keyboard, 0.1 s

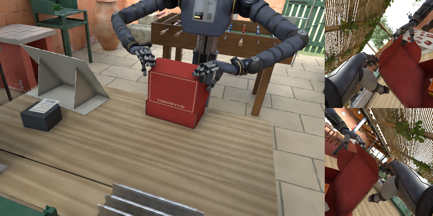R -42 407 1002, 29 70 -65, 39 -71 -59, 84, tips 15 -2 125, 21 96 125, 4 99 125, -12 97 122, -27 96 107. L 188 406 898, -68 70 -21, 70 71 10, 83, tips 15 2 125, 21 -96 125, 4 -96 125, -13 -97 121, -28 -96 107. Base. Camera 1422, 3 52 85, 100 -5 0

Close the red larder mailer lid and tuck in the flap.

R> d3 f1 w1 e2 l2 x7 thumb 0 -1 0 middle 0 -1 0 little 0 -1 0 L> a1 f1 w3 i1 q2 j1 x6 thumb 0 -7 0 index 0 2 0 ring 0 1 0 little 0 2 1
